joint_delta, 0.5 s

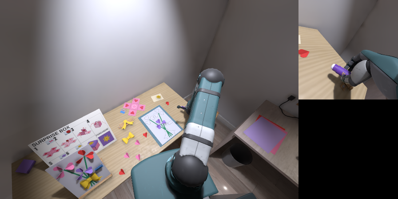R joints 38 64 108 -37 13, 512 -326 85, 22 1 -98, 65 -74 14, 19, tips 17 30 124, 21 63 125, 4 64 125. Torso joints 818. Base. Camera 13 152 962, 61 -17 -78, -28 -96 0

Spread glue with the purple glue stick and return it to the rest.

R562564400575689485t502517495i499490497m500494497 B500500500
